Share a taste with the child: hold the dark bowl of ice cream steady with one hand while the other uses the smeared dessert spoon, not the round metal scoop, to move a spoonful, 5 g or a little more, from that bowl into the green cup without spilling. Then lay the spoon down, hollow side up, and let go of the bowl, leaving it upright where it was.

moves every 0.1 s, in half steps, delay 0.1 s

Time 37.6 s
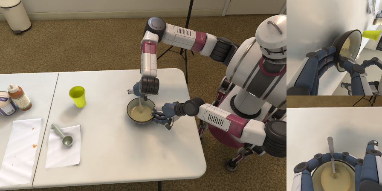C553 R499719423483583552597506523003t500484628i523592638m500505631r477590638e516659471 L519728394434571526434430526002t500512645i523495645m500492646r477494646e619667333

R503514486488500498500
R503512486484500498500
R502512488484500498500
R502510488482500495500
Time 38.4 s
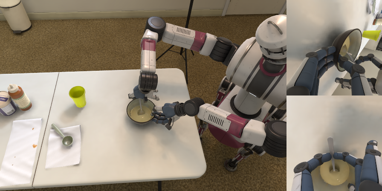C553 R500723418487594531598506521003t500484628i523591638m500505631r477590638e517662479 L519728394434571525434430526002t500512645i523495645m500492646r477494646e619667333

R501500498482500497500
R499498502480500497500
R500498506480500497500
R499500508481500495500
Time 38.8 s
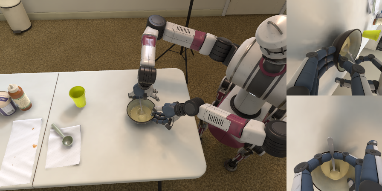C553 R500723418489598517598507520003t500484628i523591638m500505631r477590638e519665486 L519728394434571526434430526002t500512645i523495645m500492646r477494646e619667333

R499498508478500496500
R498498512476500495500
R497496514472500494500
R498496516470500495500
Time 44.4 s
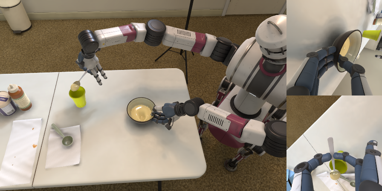C553 R431701443477595520589529464003t500485628i523591638m500505631r477590638e516659464 L519728394435571526434430526002t500512645i523496645m500492646r477494646e619667333

R480480501527474502500
R478478500529474502500
R480478497527474502500
R481478495527474502500
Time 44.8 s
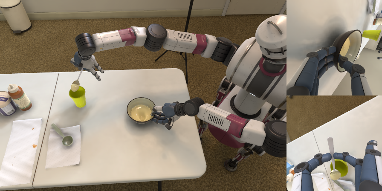C553 R427696443471590534593534488003t500485628i523591638m500505631r477590638e516657453 L519728394435571526434430526002t500512645i523496645m500492646r477494646e619667333

R479480494527474502500
R479478492527474502500
R481480488527474502500
R482480487527474502500
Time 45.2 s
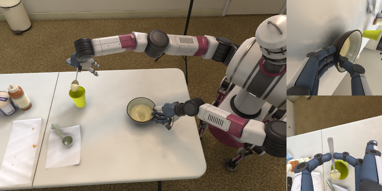C553 R423692442463582544593535513003t500485628i523591638m500505631r477590638e518658443 L519728394435571526434430526002t500512645i523496645m500492646r477494646e619667333

R482480485527474502500
R483480483527474502500
R484482481527474502500
R485482477528474500500
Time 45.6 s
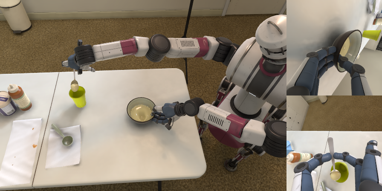C553 R419688438454572552588530537003t500485628i523591638m500505631r477590638e519659438 L519728394435571526434430526002t500512645i523496645m500492646r477494646e619667333

R487482478528472500500
R490482477525472501500
R489484479525474501500
R491484473527474502500
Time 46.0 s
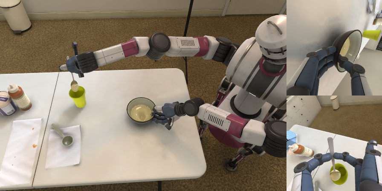C553 R416684434443561555578521558003t500485628i523591638m500505631r477590638e519657440 L519728394435571526434430526002t500512645i523496645m500492646r477494646e619667333

R492488471527474502500
R495488474525474501500
R497490475523476500500
R498492476522478500500
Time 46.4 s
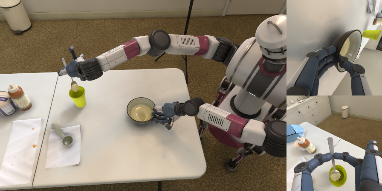C553 R415681428432550554566508575003t500485628i523591638m500505631r477590638e518655443 L519728394435571526434430526002t500512645i523496645m500492646r477494646e619667333

R499494480517482500500
R500496483515484501500
R501496487510488502500
R500498494506494500500
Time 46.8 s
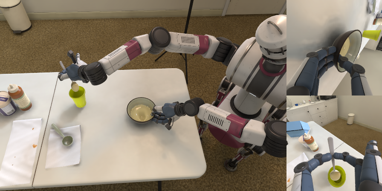C553 R414680424426544551557500582003t500485628i523591638m500505631r477590638e518653446 L519728394435571526434430526002t500512645i523496645m500492646r477494646e619667333

R499498497
Lm500511496
hold
hold
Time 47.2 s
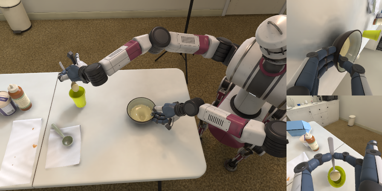C553 R414680424426544551556499583003t500485628i523591638m500505631r477590638e518654445 L519728394435571526434430526002t500512645i523496645m500492646r477494646e619667333

hold
hold
hold
hold
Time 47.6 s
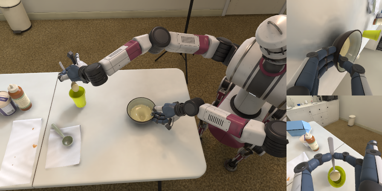C553 R414680424426544551556499583003t500485628i523591638m500505631r477590638e518654445 L519728394435571526434430526002t500512645i523496645m500492646r477494646e619667333

Rt500504498m500494497
hold
hold
hold
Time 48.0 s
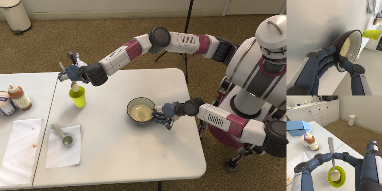C553 R414680424426544551556499583003t500485628i523591638m500505631r477590638e518654445 L519728394435571526434430526002t500512645i523496645m500492646r477494646e619667333

hold
hold
hold
hold
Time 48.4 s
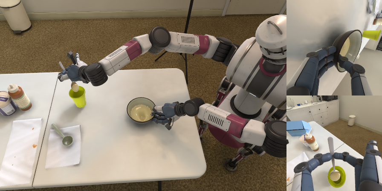C553 R414680424426544551556499583003t500485628i523591638m500505631r477590638e518654445 L519728394435571526434430526002t500512645i523496645m500492646r477494646e619667333

hold
hold
hold
R501514503
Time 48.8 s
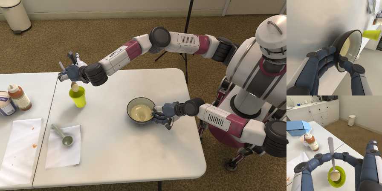C553 R414680424426544551556499583003t500485628i523591638m500505631r477590638e518654445 L519728394435571526434430526002t500512645i523496645m500492646r477494646e619667333

R501532503
R500554504499500497500
R500568504
R502574507500500496500
